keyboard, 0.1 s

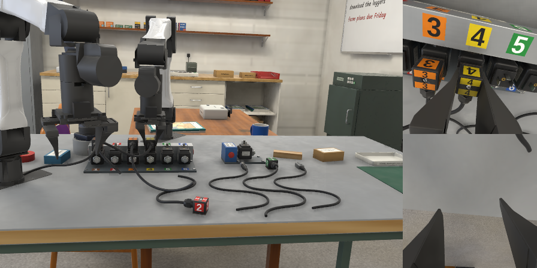R -243 212 727, 2 100 0, 89 -2 45, 74. L -134 262 1019, 0 100 -1, 99 1 14, 27. Camera 331, 1 22 97, 100 -4 0

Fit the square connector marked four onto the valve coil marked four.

L> z14
